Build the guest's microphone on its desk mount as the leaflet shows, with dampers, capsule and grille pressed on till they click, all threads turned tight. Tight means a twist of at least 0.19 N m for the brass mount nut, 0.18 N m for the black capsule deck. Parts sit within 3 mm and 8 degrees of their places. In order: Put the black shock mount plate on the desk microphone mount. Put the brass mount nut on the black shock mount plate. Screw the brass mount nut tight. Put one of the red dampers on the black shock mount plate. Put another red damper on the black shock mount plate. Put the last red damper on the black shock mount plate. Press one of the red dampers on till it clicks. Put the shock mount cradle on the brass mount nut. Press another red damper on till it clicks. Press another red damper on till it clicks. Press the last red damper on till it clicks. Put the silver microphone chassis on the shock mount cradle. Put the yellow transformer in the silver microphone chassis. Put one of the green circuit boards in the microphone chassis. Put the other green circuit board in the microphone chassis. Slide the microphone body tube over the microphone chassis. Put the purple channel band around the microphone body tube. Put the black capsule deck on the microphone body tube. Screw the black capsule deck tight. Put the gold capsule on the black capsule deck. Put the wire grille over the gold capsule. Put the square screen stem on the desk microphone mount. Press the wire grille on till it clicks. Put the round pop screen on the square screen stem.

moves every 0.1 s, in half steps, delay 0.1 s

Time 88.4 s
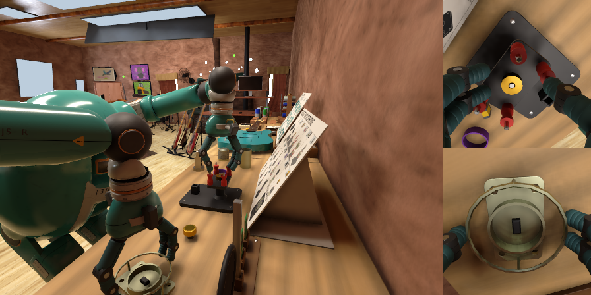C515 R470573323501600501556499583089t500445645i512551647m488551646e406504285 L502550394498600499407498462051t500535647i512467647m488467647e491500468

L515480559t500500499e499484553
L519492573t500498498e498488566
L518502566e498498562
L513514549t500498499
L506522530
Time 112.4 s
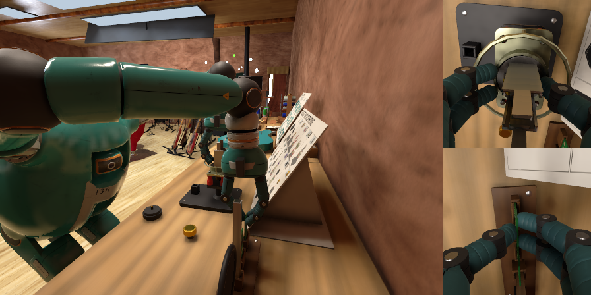C515 R515560346506600499597494474000t500492645i512507646m488507647e446499311 L500547399495600501597505476034t500527645i512475647m488475646e488492471

Lt500495500i500506500m500505500
Lt500495500i500506500m500505500
Lt500495500i500506500m500505500
Lt500499500i500501500m500505500
Lt500498499i500503499m500501499
Lt500494498i500505498m500503499
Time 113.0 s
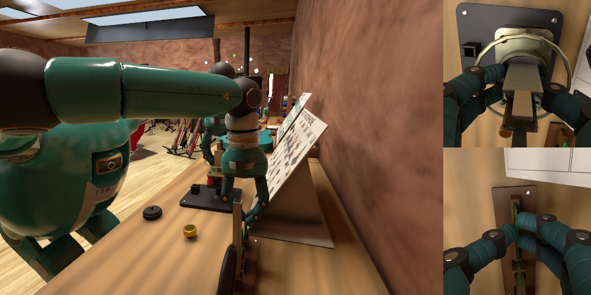C515 R515560346506600499597494474000t500492645i512507646m488507647e446499311 L500548399495600501597505476023t500521646i512481648m488481647e489492471

Lt500490497i500508497m500505498
Lm500506498
Lt500491497m500507498
Li500508498
hold
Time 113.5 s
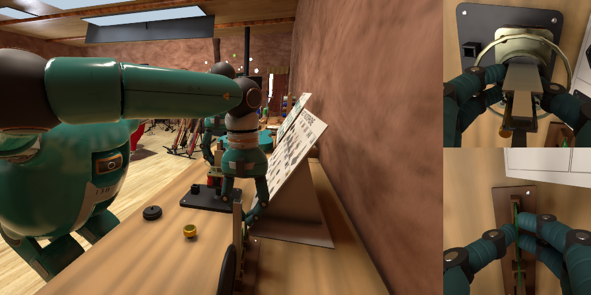C515 R515560346506600499597494474000t500492645i512507646m488507647e446499311 L500548399495600501597505476021t500520645i512482647m488481646e489492471

hold
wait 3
L500498500
L500494500
L500486500
L500482500
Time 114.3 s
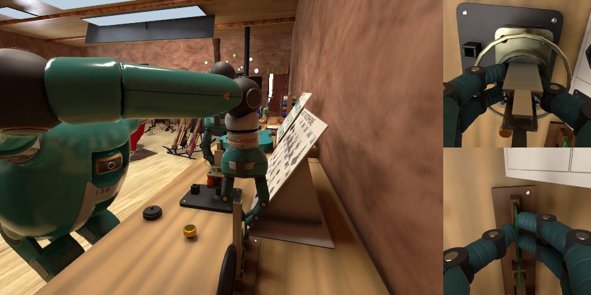C515 R515560346506600499597494474000t500492645i512507646m488507647e446499311 L500547399495600501597505476021t500520645i512482647m488482646e488491471

L500478500t500491497
L500470500t500496499i500505498m500504499
L500460500t500496499
L500456500
L500454500i500505499
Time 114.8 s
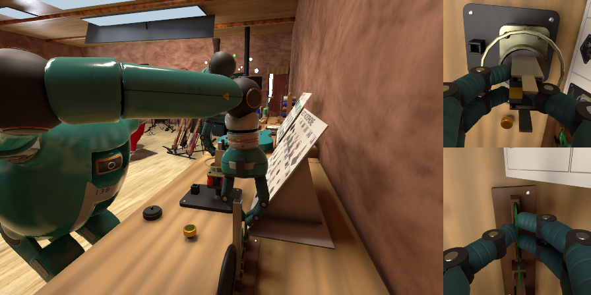C515 R515560346506600499597494474000t500492645i512507646m488507647e446499311 L500539399495600501597505476008t500513643i512487645m488487645e487488470

L499456498m500503499
L499456498t500496499
L500456500t500498500i500503499m500502500e488476492
L500460500e489478494
L500476500e494490496
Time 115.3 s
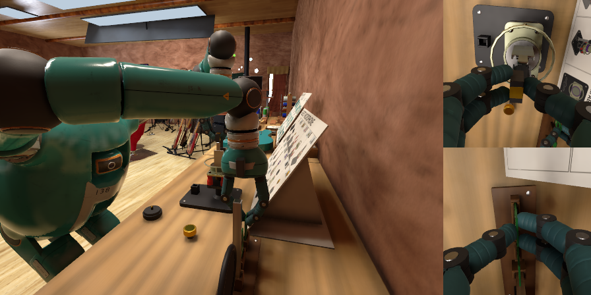C515 R515560346506600499597494474000t500492645i512507646m488507647e446499311 L500527399495600501597505476009t500513644i512488646m488487645e484482468

R500500500 Lt500496499e497496499
hold
hold
L495498535i500504499m500503499
L491498569
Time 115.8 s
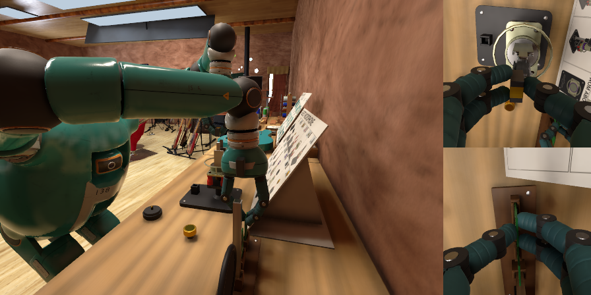C515 R515560346506600499597494474000t500492645i512507646m488507647e446499311 L500525399495600501597505476008t500513644i512488646m488487646e484482471

L487502591
L484510594499500498500
L485520591
L487530591t500495498i500505498m500504499
L487542586500500500500i500504499m500503499
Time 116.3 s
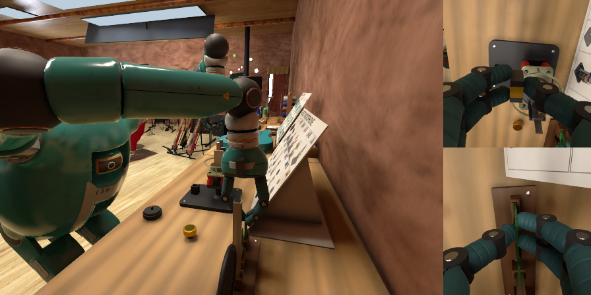C515 R515560346506600499597494474000t500492645i512507646m488507647e446499311 L496527421497600501597503476008t500513644i512488646m488487646e483483492

L488550584t500496499
L489554579500502500500e474524581
L490558576e469522579
L489560575500500500500
L489560575
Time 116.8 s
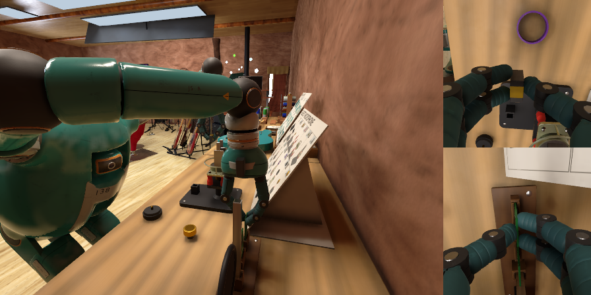C515 R515560346506600499597494474000t500492645i512507646m488507647e446499311 L493541443497600500597503475008t500513645i512488647m488487646e476490514

L489560575500500500500
L490560576499500498500
L490560576
L488562573
L491566560
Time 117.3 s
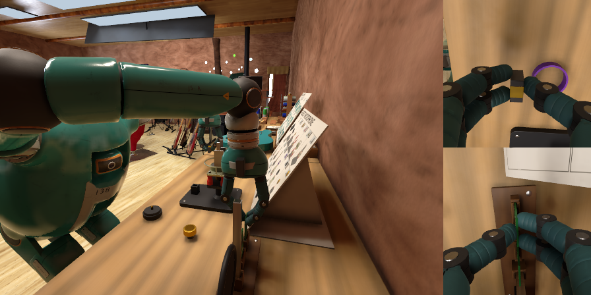C515 R515560346506600499597494474000t500492645i512507646m488507647e446499311 L489558465498600499597501475008t500513645i512488647m488487646e461498536

L494568546
L496564526
L498556510t500495498i500505499
L501534502
L500512500
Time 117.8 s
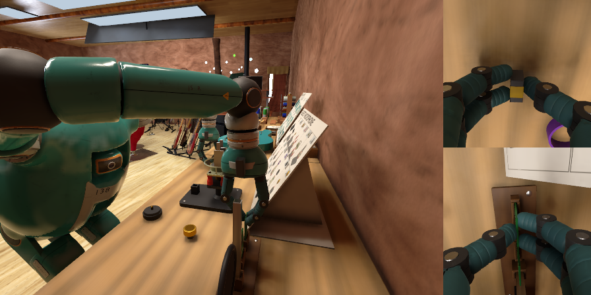C515 R515560346506600499597494474000t500492645i512507646m488507647e446499311 L488574473498600499597502475008t500513645i512488647m488487646e458502539

L500500500499500498500
hold
hold
Lt500496499i500504499m500502500
L500500500t500499500i500501500m500501500
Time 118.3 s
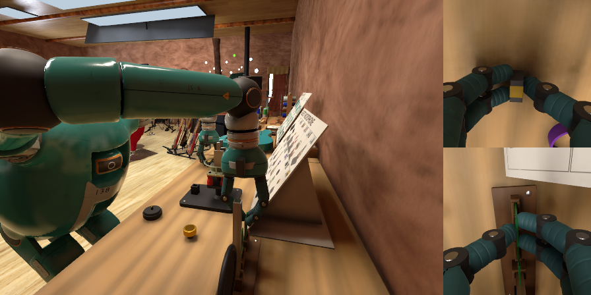C515 R515560346506600499597494474000t500492645i512507646m488507647e446499311 L488575473499600499597501475008t500513645i512488647m488487646e458502540

Lt500501500i500499500m500499500
Lt500502500i500498500m500498500
Lt500503500i500497500m500497500
Lt500504500i500496500m500495500
Lt500508500i500491499m500492500
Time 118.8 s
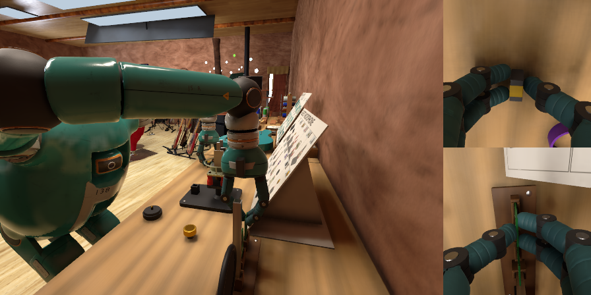C515 R515560346506600499597494474000t500492645i512507646m488507647e446499311 L488575473499600499597501475012t500515645i512486647m488485646e458502540

Lt500508500
hold
hold
L500496500
L500478500
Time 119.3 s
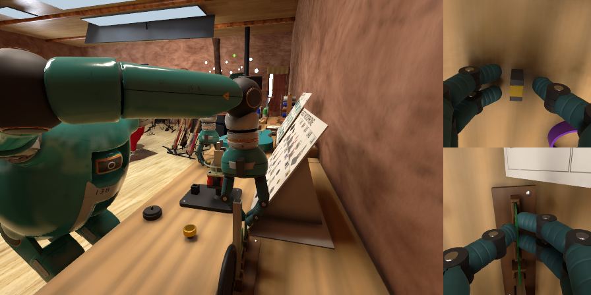C515 R515560346506600499597494474000t500492645i512507646m488507647e446499311 L488575473499600499597501475029t500524645i512477646m488478646e458502540

L500456500
L500448500
L499452498
L500470500
hold
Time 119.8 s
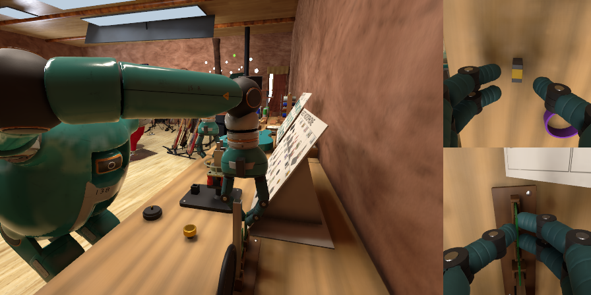C515 R515560346506600499597494474000t500492645i512507646m488507647e446499311 L488564473499600499597501475029t500524645i512477646m488477646e456500540

hold
hold
L501498497501500502500i500501500
L500494496503500501500t500496499i500503499m500503499
L500496496503500501500t500499500i500501500m500500501
Lt500497500i500502500m500502500
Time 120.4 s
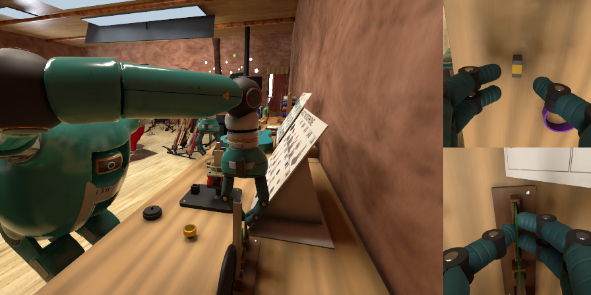C515 R515560346506600499597494474000t500492645i512507646m488507647e446499311 L488563473498600500597502475027t500522645i512478646m488478646e457500539

Lt500499501i500502501m500502501
Lt500499500i500501500m500502500
L498504501t500499500i500502500
L498522501i500501500
L499542503
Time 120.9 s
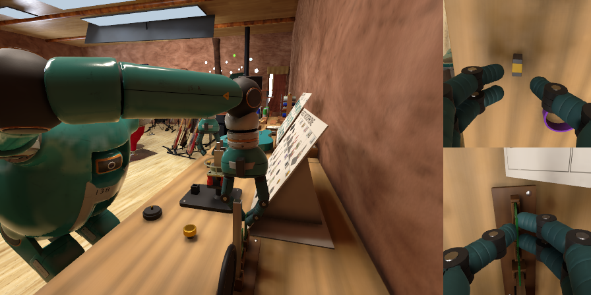C515 R515560346506600499597494474000t500492645i512507646m488507647e446499311 L487564472498600500597502475024t500521645i512480646m488480647e457500539

L501548502e504502498
L501542502t500497500i500504500m500504500
L500524500t500496500i500505500m500505500
L498510501i500505500m500505500
Lt500496500i500505500m500505500
